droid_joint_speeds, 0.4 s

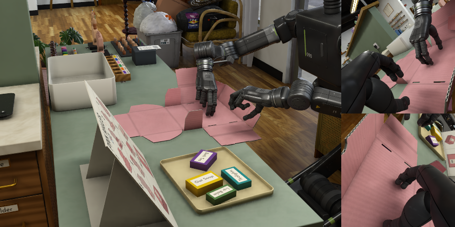R joints 72 22 -57 88 74 -72 -31, 546 3 18, 15 0 -99, 13 99 2, 71, tips 14 3 124, 23 89 125, 7 89 125, -10 41 64, -22 40 58. L joints 33 65 -25 117 94 -31 -25, 503 200 77, 38 -43 -82, -54 61 -58, 38, tips 15 -20 124, 24 -73 125, 6 -73 125, -10 -40 66, -21 -39 60. Torso joints 184. Base. Camera 1069 1411 636, -24 -89 -39, -96 27 -3

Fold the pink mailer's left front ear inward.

[0.00, 0.00, 0.00, 0.00, 0.00, 0.00, 0.00, 0.28, 0.000, 0.000, 0.000, 0.000, 0.000, 0.000, 0.000, 0.000, 0.000, 0.000, 0.000, 0.000, 0.000, 0.000, 0.000, -1.04, 0.38, 0.54, 0.61, -1.57, 0.45, 1.60, 0.61, 0.000, 0.000, 0.000, 0.000, 0.000, 0.000, 0.000, 0.000, 0.000, 0.000, 0.000, 0.000, 0.000, 0.000, 0.000, 0.001, 0.000, 0.000, 0.000]
